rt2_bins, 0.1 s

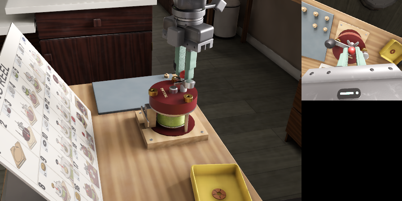R 547 112 158, 0 0 -100, -79 62 0, 19. Camera 480 811 515, 17 -83 -53, -98 -21 1

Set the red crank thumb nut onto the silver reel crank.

0 128 128 128 129 129 119 255
